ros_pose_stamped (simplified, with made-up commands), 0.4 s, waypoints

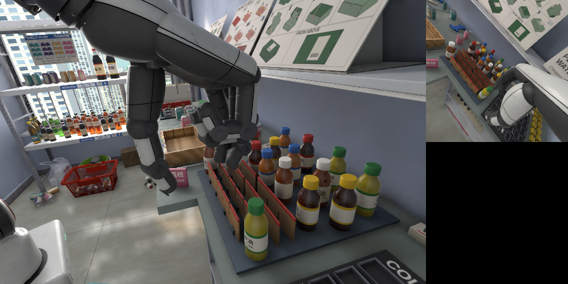R 419 -463 1087, 2 0 -100, 100 -6 2, 70, tips 22 19 177, 34 109 178, 9 113 178, -15 57 94, -31 55 85. Base. Camera 291 -667 1219, 55 74 -39, 78 -63 -8
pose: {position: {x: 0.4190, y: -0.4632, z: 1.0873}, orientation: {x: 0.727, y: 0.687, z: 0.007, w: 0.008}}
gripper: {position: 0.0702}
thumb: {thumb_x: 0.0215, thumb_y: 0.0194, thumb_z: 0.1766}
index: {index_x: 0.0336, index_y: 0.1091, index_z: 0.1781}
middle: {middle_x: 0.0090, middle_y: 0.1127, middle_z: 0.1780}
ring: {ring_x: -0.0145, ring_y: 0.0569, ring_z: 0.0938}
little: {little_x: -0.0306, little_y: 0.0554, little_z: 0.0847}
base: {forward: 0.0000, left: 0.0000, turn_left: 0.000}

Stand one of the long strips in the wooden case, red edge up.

pose: {position: {x: 0.4536, y: -0.4284, z: 1.0611}, orientation: {x: 0.762, y: 0.646, z: 0.023, w: 0.033}}
gripper: {position: 0.0367}
thumb: {thumb_x: 0.0215, thumb_y: 0.0354, thumb_z: 0.1766}
index: {index_x: 0.0336, index_y: 0.0887, index_z: 0.1782}
middle: {middle_x: 0.0091, middle_y: 0.0926, middle_z: 0.1780}
ring: {ring_x: -0.0146, ring_y: 0.0571, ring_z: 0.0938}
little: {little_x: -0.0297, little_y: 0.0555, little_z: 0.0851}
base: {forward: 0.0003, left: -0.0001, turn_left: 0.000}
